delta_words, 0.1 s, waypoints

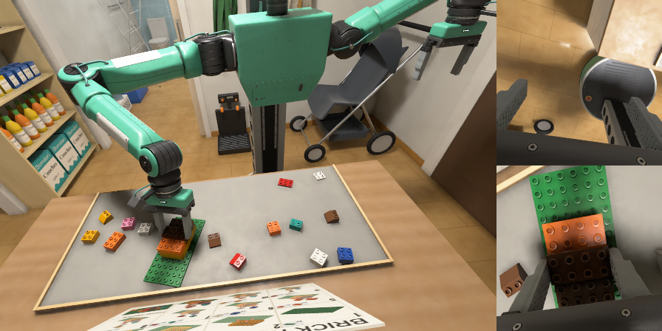R -226 506 343, -4 96 -29, -98 1 18, 62. L 515 247 655, 0 100 0, -99 0 -17, 110. Base. Camera 567, -4 65 76, 100 7 0

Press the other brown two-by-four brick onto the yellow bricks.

R down 3 tipaway 0 close 12 L right 0 tipaway 0 B500500500
